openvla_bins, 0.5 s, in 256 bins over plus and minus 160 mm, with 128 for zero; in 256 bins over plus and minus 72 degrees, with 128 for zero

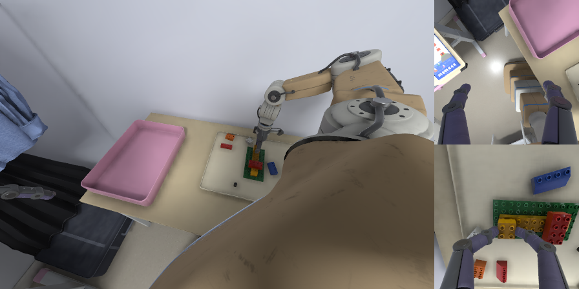R 206 13 746, 0 63 78, -23 76 -61, 25, tips 0 -21 145, 0 20 146. L -408 145 268, 0 63 78, 71 -55 44, 126, tips 0 75 146, 0 -74 147. Base. Head -45 51. Camera 1390, 0 -63 -78

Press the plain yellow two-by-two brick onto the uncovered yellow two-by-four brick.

128 136 136 128 128 128 20 128 128 128 128 128 128 127 129 127 128 128 128 255 128 128 128 128 128 128 128 128 128 128 128
